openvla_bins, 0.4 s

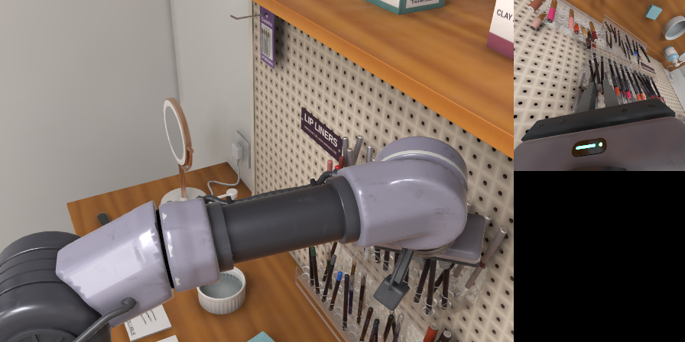R 224 107 697, 34 34 88, -91 -13 40, 18. Camera 559, -1 -84 -55

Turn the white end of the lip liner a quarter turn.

130 127 131 128 128 128 42
